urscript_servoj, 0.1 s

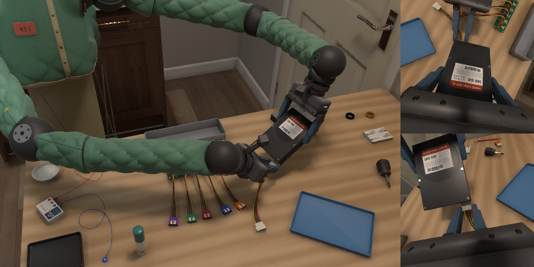R joints 69 -15 -72 53 -83 54 -49, 780 538 65, -17 79 -59, 98 20 -1, 22. L joints 36 71 -23 92 -85 96 -66, 722 634 129, 8 -37 -92, -98 -19 0, 102. Torso joints 617. Camera 1407 99 863, -69 25 -67, 34 94 0
servoj([1.1988, -0.2673, -1.2526, 0.9209, -1.4445, 0.9496, -0.8568]) # right
rq_move(204) # right
servoj([0.6368, 1.2381, -0.4028, 1.6067, -1.4800, 1.6672, -1.1453]) # left
rq_move(19) # left
set_torso([0.617])

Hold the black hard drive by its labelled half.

servoj([1.1891, -0.2785, -1.2363, 0.9200, -1.4316, 0.9312, -0.8692]) # right
rq_move(252) # right
servoj([0.6409, 1.2207, -0.4120, 1.5971, -1.4642, 1.6879, -1.1671]) # left
rq_move(42) # left
